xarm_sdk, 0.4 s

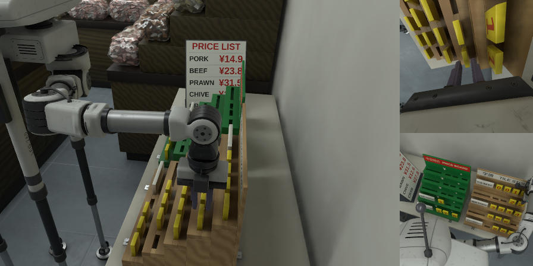R 721 -369 240, 1 0 -100, 100 0 1, 22. Base. Camera 761 -900 783, -8 84 -54, 99 11 3
arm.set_servo_cartesian([720.7, -369.2, 240.4, 179.5, 0.0, 90.0])
arm.set_gripper_position(169)
base.move(0.0, 0.0, 0.0)

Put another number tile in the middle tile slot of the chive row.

arm.set_servo_cartesian([719.6, -367.5, 233.3, 179.4, 0.1, 90.0])
